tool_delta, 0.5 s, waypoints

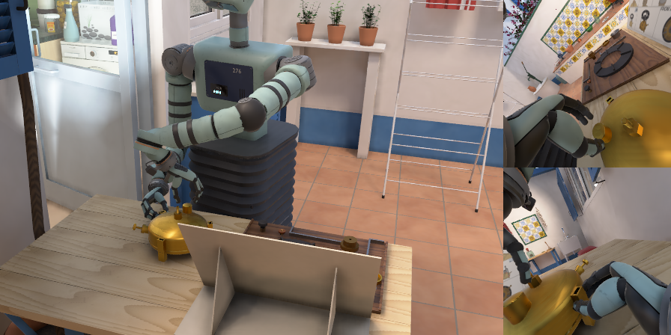R -251 751 1368, 57 36 -74, -79 0 -61, 14, tips 13 25 105, 17 51 105, 4 52 105. L -170 682 1344, 1 100 0, -98 1 -18, 35, tips 13 -15 104, 20 -63 105, 5 -63 105. Base. Camera 805, 1 39 92, 100 -3 0

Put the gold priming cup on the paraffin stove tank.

R500500500500500500486t502522492i499486495m500493497 L500500462500500537501t500500500i500499500m500500500
